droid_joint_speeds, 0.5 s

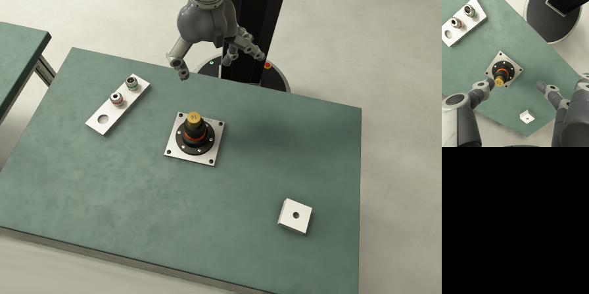R joints -39 77 -95 116 41 108 134, 502 -168 246, 0 0 -100, -42 91 0, 84, tips 0 -55 176, 30 123 158, 0 53 178, -30 125 157. Torso joints 864. Camera 934 -148 765, -40 3 -92, -2 100 5

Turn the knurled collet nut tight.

done
